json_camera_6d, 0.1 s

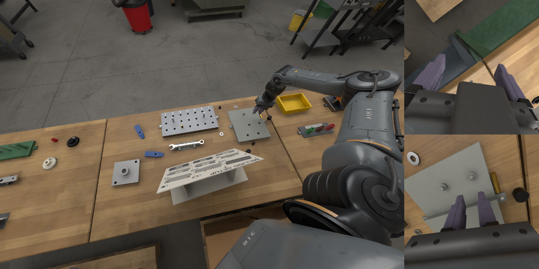R 357 -151 870, -9 42 90, 100 6 7, 25. L -458 531 467, -34 38 86, -81 -59 -6, 94. Base. Head -41 63. Camera 777, 0 -45 -89
{"right": {"position": [0.357, -0.151, 0.870], "rotation": [0.022, -0.903, 0.428, 0.996, 0.059, 0.073], "gripper": 0.025}, "left": {"position": [-0.458, 0.531, 0.467], "rotation": [-0.483, 0.716, -0.503, -0.807, -0.587, -0.061], "gripper": 0.094}, "base": [0.000, 0.000, 0.000], "head": [-0.722, 1.099]}

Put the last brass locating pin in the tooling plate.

{"right": {"position": [0.394, -0.155, 0.879], "rotation": [-0.136, -0.886, 0.444, 0.990, -0.111, 0.082], "gripper": 0.025}, "left": {"position": [-0.458, 0.531, 0.467], "rotation": [-0.483, 0.716, -0.504, -0.807, -0.588, -0.061], "gripper": 0.094}, "base": [0.000, 0.000, 0.000], "head": [-0.720, 1.100]}
